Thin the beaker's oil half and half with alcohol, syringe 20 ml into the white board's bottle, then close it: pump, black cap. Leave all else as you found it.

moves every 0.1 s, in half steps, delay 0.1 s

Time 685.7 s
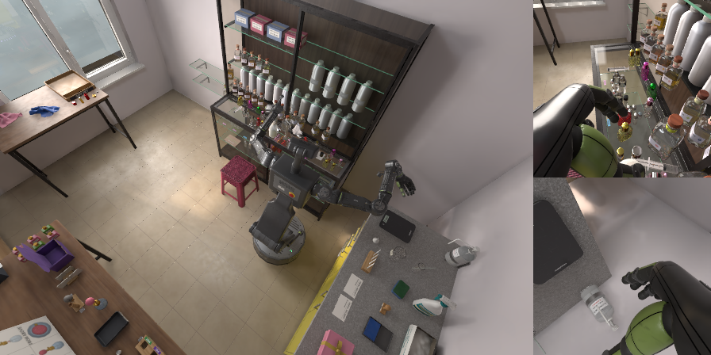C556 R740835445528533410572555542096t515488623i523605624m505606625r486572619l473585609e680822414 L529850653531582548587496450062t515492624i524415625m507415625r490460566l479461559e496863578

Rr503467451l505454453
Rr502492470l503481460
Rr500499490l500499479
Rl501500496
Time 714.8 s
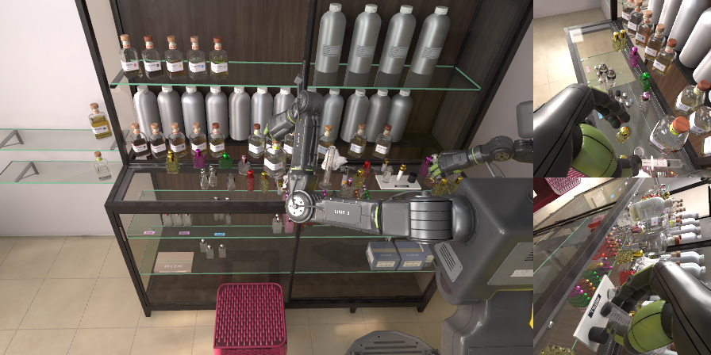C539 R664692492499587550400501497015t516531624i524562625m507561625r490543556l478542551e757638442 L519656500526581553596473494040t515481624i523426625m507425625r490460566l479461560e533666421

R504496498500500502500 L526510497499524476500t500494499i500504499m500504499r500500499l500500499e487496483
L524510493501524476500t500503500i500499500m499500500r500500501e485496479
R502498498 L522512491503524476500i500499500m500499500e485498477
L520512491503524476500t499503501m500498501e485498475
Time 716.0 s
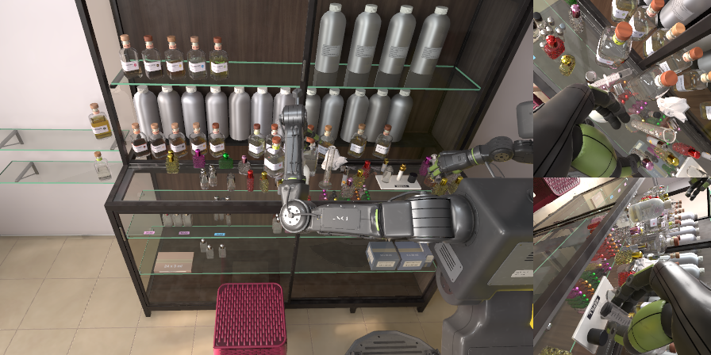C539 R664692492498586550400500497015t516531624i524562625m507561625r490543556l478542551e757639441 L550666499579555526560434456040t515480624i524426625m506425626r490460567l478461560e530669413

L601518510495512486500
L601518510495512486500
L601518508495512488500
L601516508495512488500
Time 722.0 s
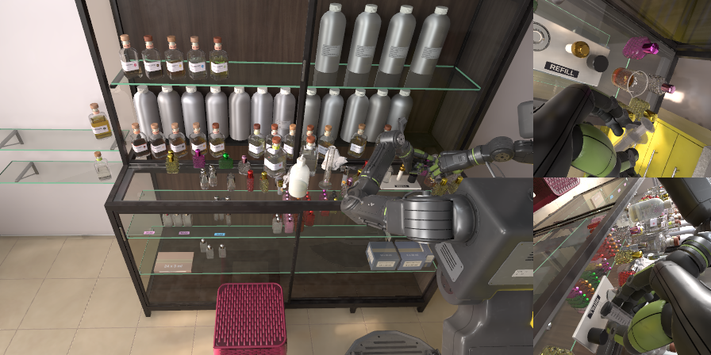C539 R664692492498587550400500497015t516532624i523562625m507561625r490543556l478542551e757639441 L661688504596516476501414449026t515475624i524433626m506434626r491460561l479461555e577683440

Lr500500502l500500504
Li500501500l500500502
Lr499500502
Lr499500502
Ll501500501
Lr500500502
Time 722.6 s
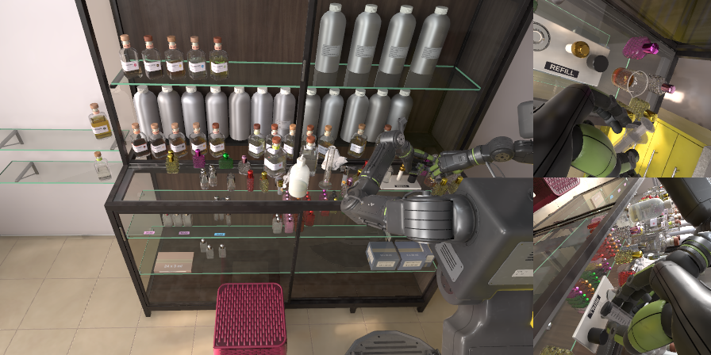C539 R664692492498587550400500497015t516532624i523562625m507561625r490543556l478542551e757639441 L661688504596516476501414449027t515475624i523432626m506432626r490460565l479461559e577683440

L502498496
Rt501521493i499491497m498489495 L504498496
hold
hold
L500498498t500495500i500506500m500505500
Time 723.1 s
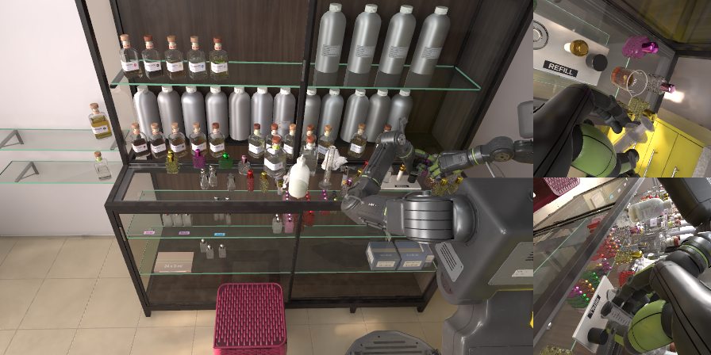C539 R664692492498587550400500497015t516532624i524562625m505561625r490543556l478542551e757639441 L662688504596516476501414449027t515475624i523432626m506432626r490460566l479461560e578684440

hold
Lt500495500i500506500m500506500
Lt500495500i500506500m500506500
Lt500501500i500501500m500506500
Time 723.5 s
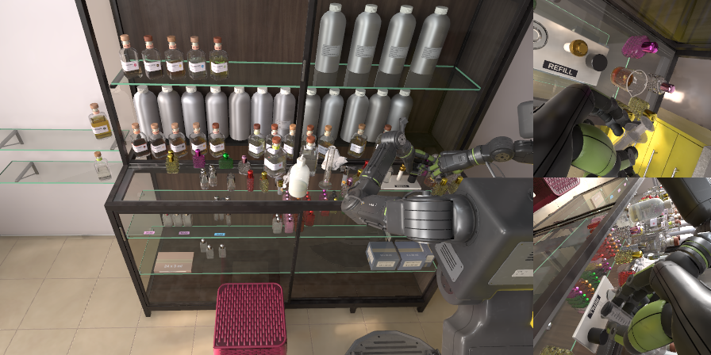C539 R664692492498587550400500497015t516531624i524562625m505561625r490543556l478542551e757639441 L662688504596516476501414449018t515471625i524438626m506438626r490460566l479461560e578684440

Rt500521492m500490496 Lt500498499i500503499m500501499
Lt501489497i499505498m500504498r500500499l500500499
Lt502479494i499509497m499507496r500500497l500500497
Lt503475491i498511496m499510495
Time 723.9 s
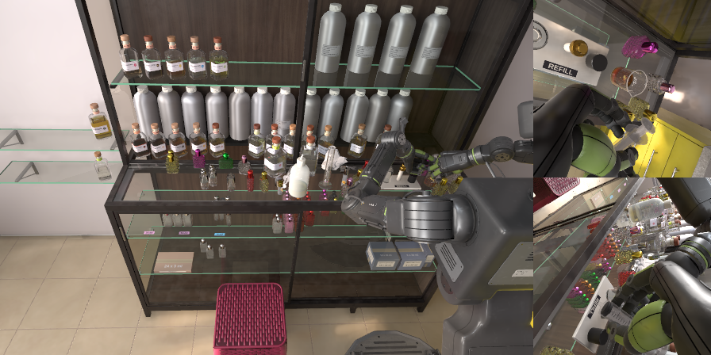C539 R664692492498587550400500497015t515532624i524562625m505561625r490543556l478542551e757639441 L662688504596516476501414449016t515470624i524439626m506439625r490460565l479461559e578684440

Lt503476492i498512496r500500497
Li498513496m500511495r500500497l501499497
hold
Lr500500497
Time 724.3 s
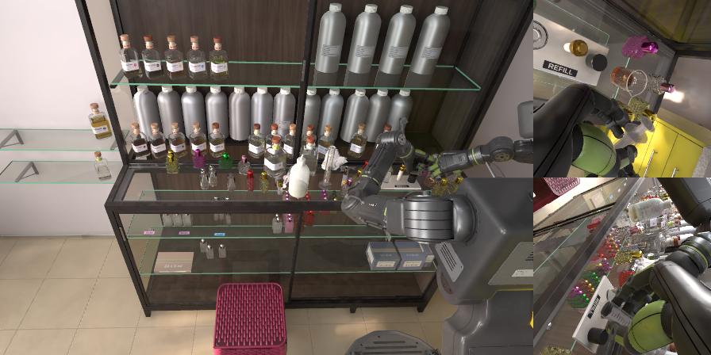C539 R664692492498587550400500497015t515532624i524562625m505561625r490543556l478542551e757639441 L662688504596516476501414449014t515469624i524440626m507440625r490460561l479460555e578684440

Lr500499497l500500498
hold
Rt500516495i499493498m500492497 Lr500499498l500500498
Rt500505499i500498499m500497499
Rt500499500i500501500m500501500
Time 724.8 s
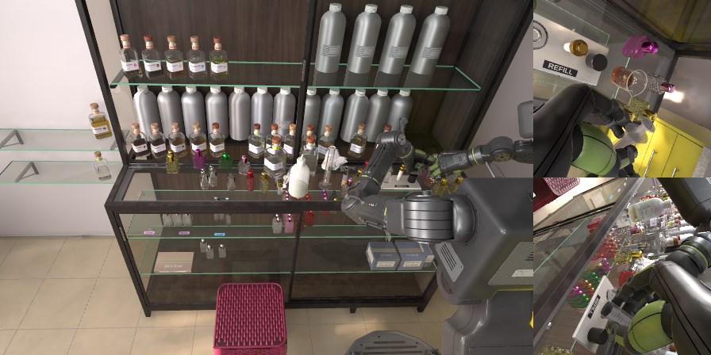C539 R664692492498586550400500497015t515531624i524562625m505561625r490543556l478542551e757639441 L662688504596516476501414449014t515469624i524440626m507440625r490459558l479460553e578684440

Rt500497500i500503500m500503500 Lm499510496r499499499l500499498
Rt500496500i500505500m500505500
Rt500489499i500512500m500514499r500500503l501498502
Rt500490500i500509500m501511500r500499504l500499503 Lr500499499
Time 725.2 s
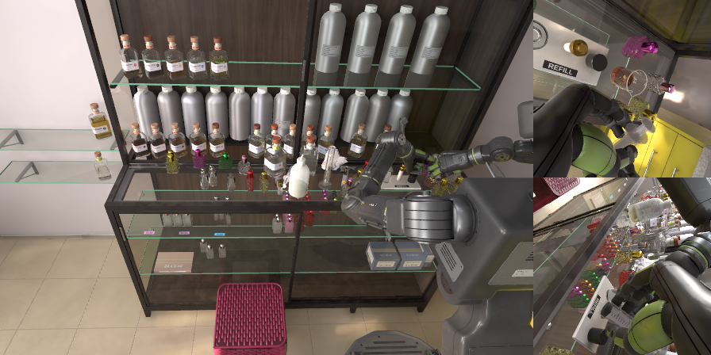C539 R664692492498587550400500497023t515527624i524566625m505565625r490543556l478542551e757639441 L662688504596516476501414449014t515469624i524440626m507440625r490458557l478459551e578684440

Rt500493500m501507500r500497505l500499504
Rr500498506l500499503
Rr500500504l501498504
Rr500501503
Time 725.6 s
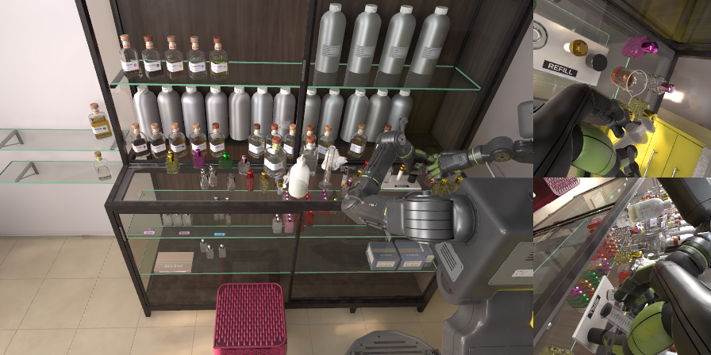C539 R664692492498587550400500497040t515519624i524574625m506574625r490540563l478540555e757639441 L662688504596516476501414449014t515469624i524440626m507440625r490458556l478459551e578684440

R498494494r500500502l501499503
R499486490
R499474484r500499501
R499464478r500500501l500500501
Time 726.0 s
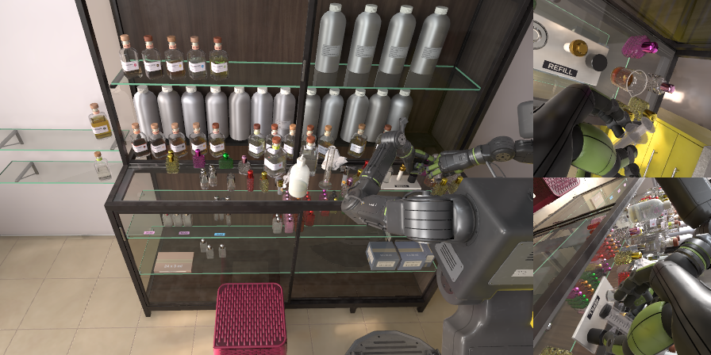C539 R664690491498586550400500497040t515519624i524574625m506574625r490540565l479539559e758637441 L662688504596516476501414449014t515469624i524440626m507440625r490458556l478459551e578684440

R499462476
R499464478
R499472484e504482498
R499480490
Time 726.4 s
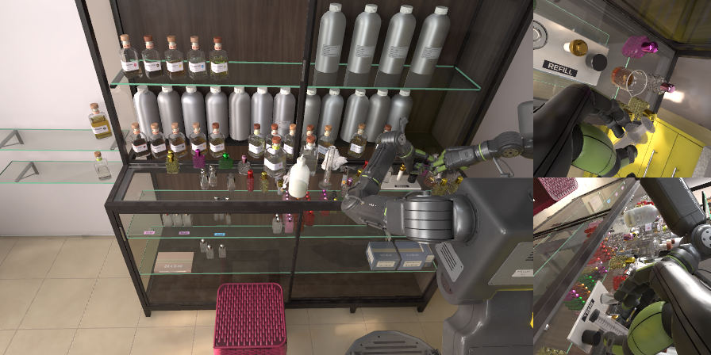C539 R664682486498586550400500496040t515519624i524574625m506574625r490540566l479539559e759634439 L662688504596516476501414449014t515469624i524440626m507440625r490458556l478459551e578683440

R502486502498504500500
R505488514498510502500
R510482532498520506500 L498496500504498502500
R516476543498528508500 L496496502510496501500
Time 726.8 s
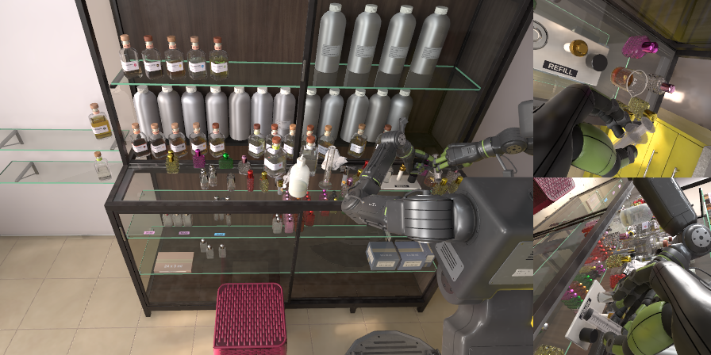C539 R666679490500587549400497505040t515519624i524574625m506574625r490540566l479539559e759633439 L662688504596516477502414448014t515469624i524440626m507440625r490458556l478459551e578683440

R516476541496532508500 L490496507518494503500
R512480535496534508500 L488496509526490505500
R505484524496534508500 L487494513530488504500t504476491i497513495r500499500
R505488516496534508500 L487494513532488504500
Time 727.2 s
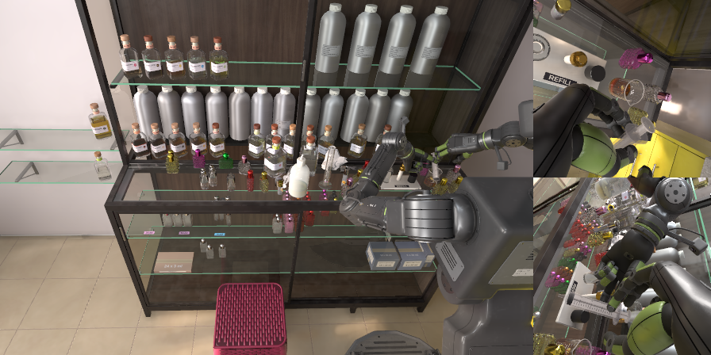C539 R669675497506589546404492526040t515519624i524574625m506574625r490541566l479539559e758633440 L661688507596522485507423437014t515469624i524440626m507440625r490458556l478459551e575685437

R503490512497534510500 L487494515532486504500
R503492512497534510500e489500511 L487494515532486504500
R503492512496534508500e487496513 L487494515532486504500
R503490514496536508500 L487496515532486504500
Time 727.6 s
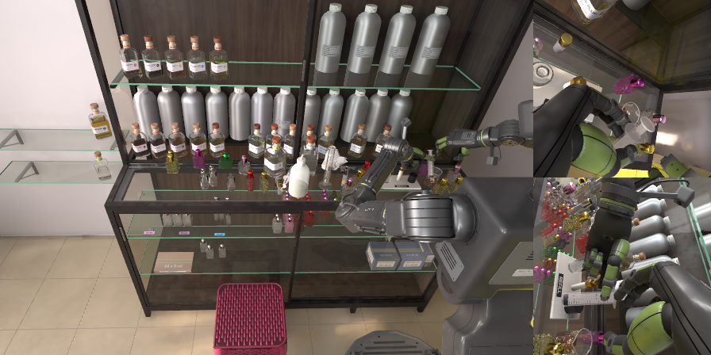C539 R671674501511591541417487553040t515519624i524574625m506574625r490540566l479539559e756633442 L658687511596527502518444419014t515469624i524440626m507440625r490457556l478459551e572689433

R503490512496536508500 L489496513532488504500
R503490512497534510500 L493494514532488504500
R505490514497534510500 L507496514532486504500
R505490514494534508500 L525496515532486502500
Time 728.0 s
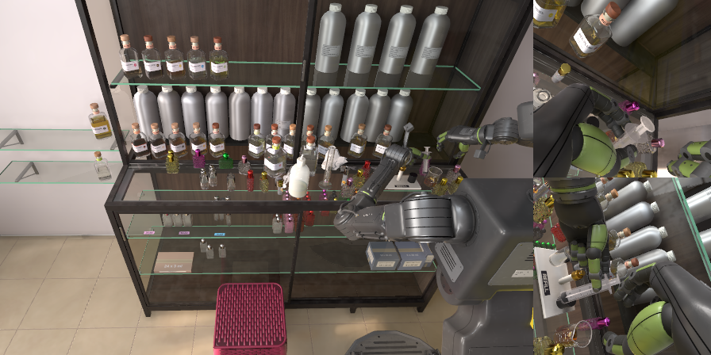C539 R672672504515593534435483574040t515519624i524574625m506574625r490541566l479539559e753634445 L657686516594528518528466410014t515469624i524440626m507440625r490457556l478459551e573694429

R505492512494534508500 L545496516532486502500
R505492512496534508500 L559496517532486504500
R505490514496534508500 L567496516532488504500
R503490512496534508500 L565496516528488504500e583512487
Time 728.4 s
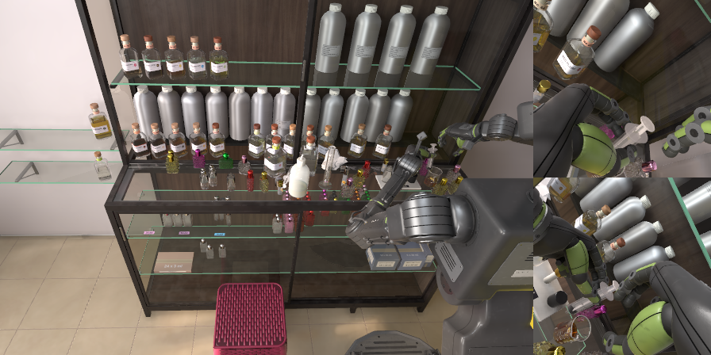C539 R673671507516595527457482589040t515519624i524574625m506574625r490540566l479539559e748634449 L669686520591525533536489407014t515469624i524440626m507440625r490457556l478459551e588699426

R505490512496534508500 L549496511520490503500e562504493
R503490514496534508500 L530498504512494501500e536500496
R503490514496534508500 L510498501506496500500e516498499
R503490512496534508500 Le506498500
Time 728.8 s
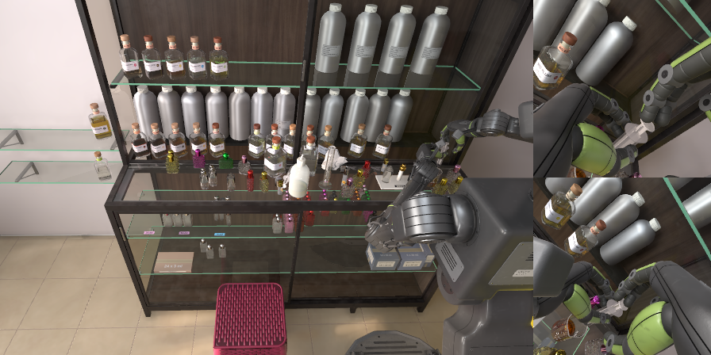C539 R675669510516597520480483597040t515519624i524574625m506574625r490540566l479539559e743633452 L677686522589522540541500409014t515469624i524440626m507440625r490457556l478459551e597699425

R503490512496534508500 L498498498
R505492514496534508500
R505492514496534508500e473490514
R505492512497534510500
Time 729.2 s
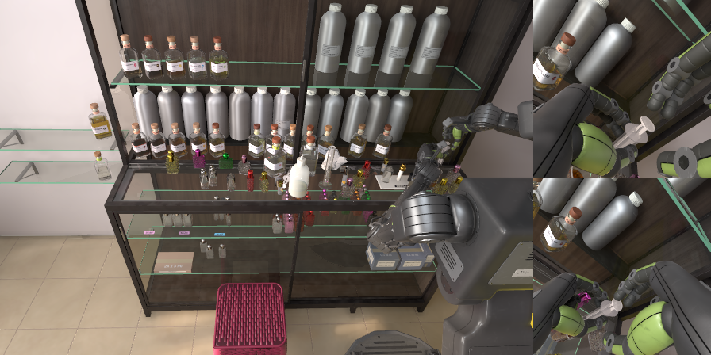C539 R676668513514598513507486599040t515519624i524574625m506574625r490541566l479539559e738632455 L677686522589522540541500409014t515469624i524440626m507440625r490457556l478459551e598699425

R505490512497534510500
R505490512494534508500
R505490512494534508500
R505490512496534508500
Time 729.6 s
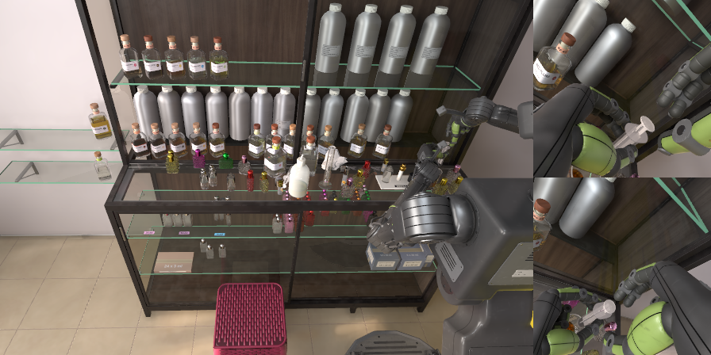C539 R677666516509599507533491594040t515519624i524574625m506574625r490541566l479539559e732631457 L677686522589522540541500409014t515469624i524440626m507440625r490457556l478459551e598699425

R505492512496534508500 Lt503477492
R505492512496534508500
R505490512496532508500
R505492510496528508500
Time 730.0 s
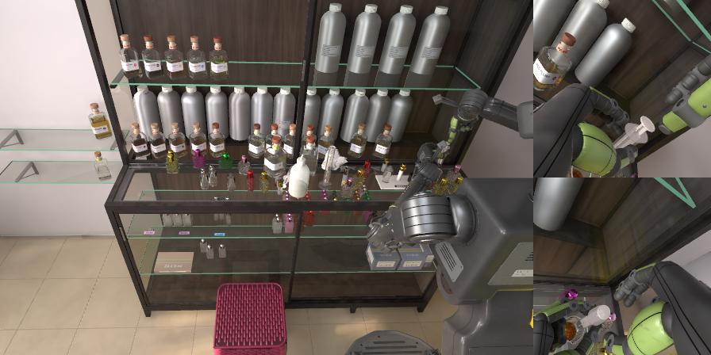C539 R679665519503600502557496582040t515519624i524574625m506574625r490541566l479539559e727631460 L677686522589522540541500409014t515469624i523440626m507440625r490457556l478459551e598700425

R502494508498522506500e482488505
R502494504498514502500e488484503
hold
hold
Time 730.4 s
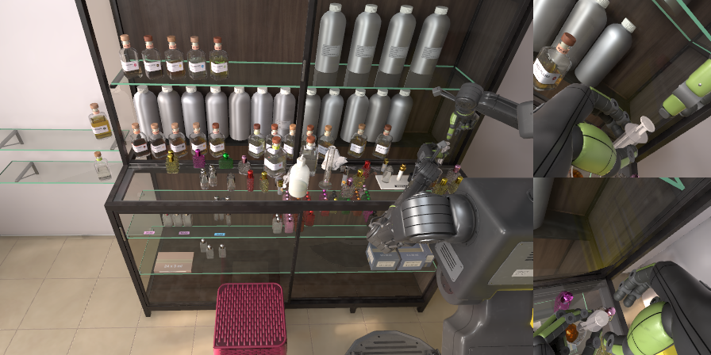C539 R679664521500600500568500573040t515519624i524574625m506574625r490541566l479539559e724629460 L677685522589522540541500409014t515469624i523440626m507440625r490457556l478459551e598699425

hold
R498498498
R498500498 L498498498
R498506498 L498508496
R500518498 L498522496500500502500e490500501
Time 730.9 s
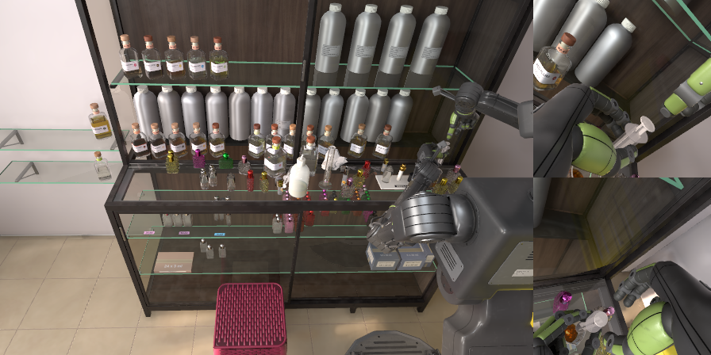C539 R679664521500600500568500573040t515519624i524574625m506574625r490540566l479539559e724629460 L677686522589522540541500409014t515469624i523440626m507440625r490457556l478459551e598700424

R500536498 L500542496e486502501
R500552498 L500556496502500502500
R500564498 L500558496500500502500e499508490
R502564498 L500548496500502502500e496502496
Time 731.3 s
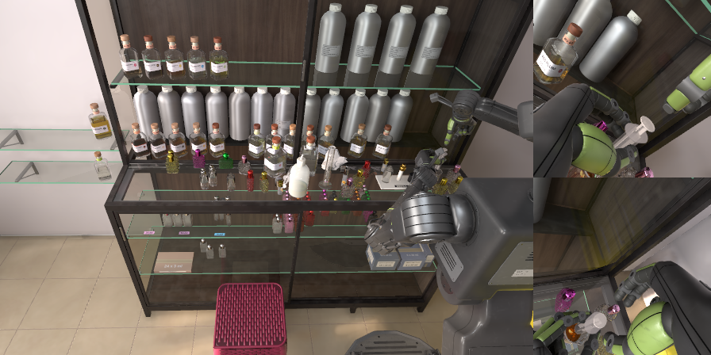C539 R680676521500600500568500573040t515519624i524574625m506574625r490540566l479539559e725635460 L677698522588523540541501409014t515469624i523440626m507440625r490457556l478459551e596701422

R500554498 L498536498e500500496
R500542498 L498526498e504502496
R500534498 L498516498e504502500
R498528498 L498510498e500500502
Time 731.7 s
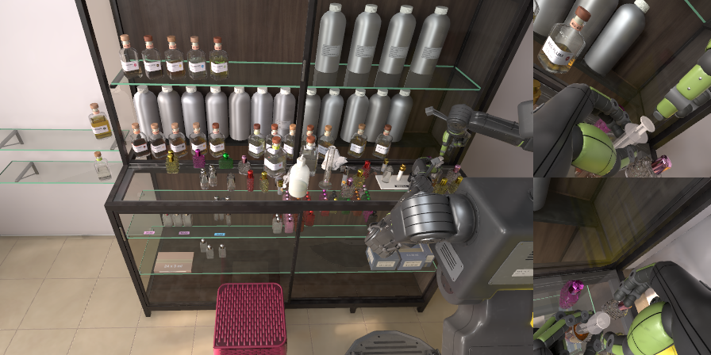C539 R680687521500600500568500573040t515519624i524574625m506574625r490540566l479539559e726641460 L677705522589524540541501409014t515469624i523440626m507440625r490457556l478459551e596702421

R498518498 Le498496504
R498510498
hold
R498500496
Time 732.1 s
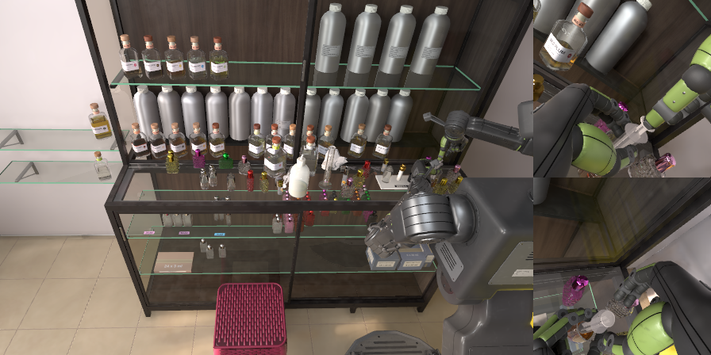C539 R680690521500600500568500573040t515519624i524574625m506574625r490540566l479539559e726642459 L677705522589524540541501409014t515469624i523440626m507440625r490457556l478459551e596701422

hold
hold
hold
hold
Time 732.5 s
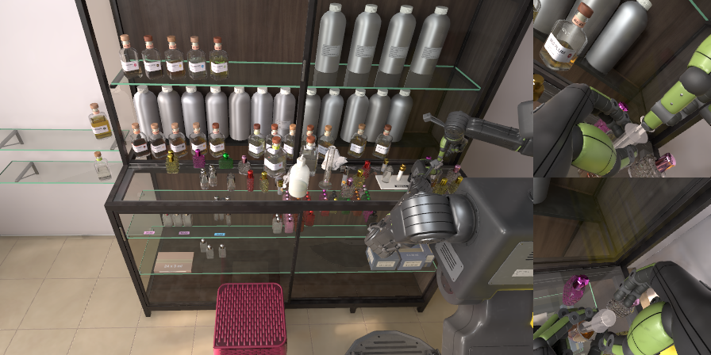C539 R680690521500600500568500573040t515519624i524574625m506574625r490540566l479539559e726642459 L677705522589524540541501409014t515469624i523440626m507440625r490457556l478459551e596701422

hold
R498496498
hold
hold
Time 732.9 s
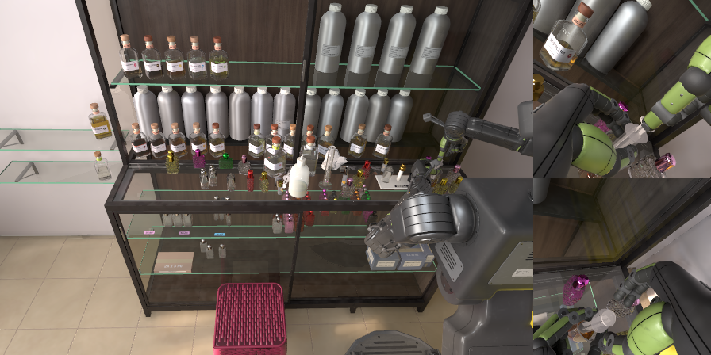C539 R680690521500600500568500573040t515519624i524574625m506574625r490540566l479539559e726642459 L677705522589524540541501409014t515469624i523440626m507440625r490457556l478459551e596701422

hold
hold
hold
R498502498t500502500i500499500m500498500
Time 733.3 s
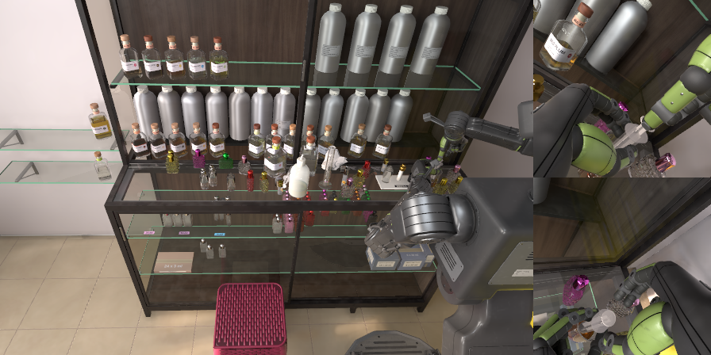C539 R680690521500600500568500573040t515519624i524574625m506574625r490540566l479539559e726642459 L677705522589524540541501409014t515469624i523440626m507440625r490457556l478459551e596701422

R498506498t500505500i500496500m500495500
R498512496
R498518496t500501500i500499500m501500500
R498520498t500504499i500499500m500498499r500500499
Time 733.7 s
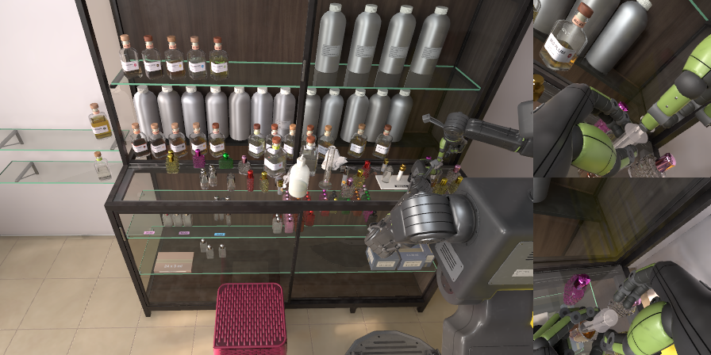C539 R680693521500600500568500573032t515523624i524571625m506570625r490540566l479539559e725644459 L677705522589524540541501409014t515469624i523440626m507440625r490457556l478459551e596701422

R498520498t500501500i500499500m500499500r499500500
R498514498t500503500m500497500
R500508498t500506499i500497500m500496499r500500498l500501498 Lt502477492i498513495
R500502498t500499500i500501500m501500500r501500500l500501500
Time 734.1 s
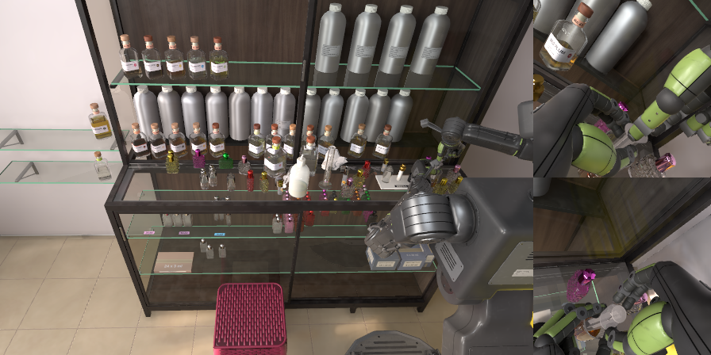C539 R679696521500600500568500573029t515525624i524570625m506569625r490540566l479539559e725646459 L677705522589524540541501409014t515469624i523440626m507440625r490457556l478459551e596701422

Rt500498500i500500501m500501500r500500501
Rt499501501i500496500m500497501l500500501
Rt500504500i500490500
Rt500504500i500494499m500495500
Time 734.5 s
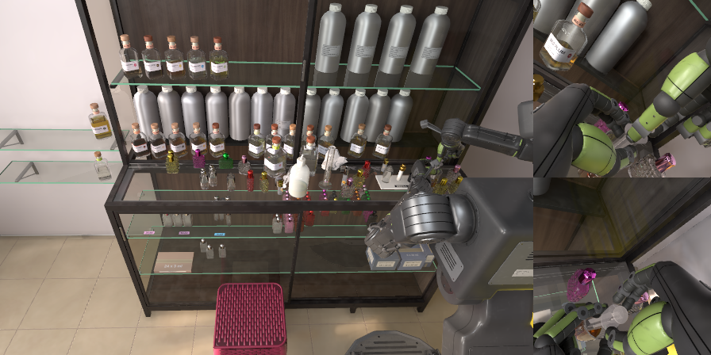C539 R680697521500600500568500573026t515526624i524567625m506567625r490540566l478539559e725646459 L677705522589524540541501409014t515469624i524440626m507440625r490457556l478459551e596701422

Rt500504500i500495500m500495500
Rt500503500i500501500
Rt500503500
Rt500501500i500499500
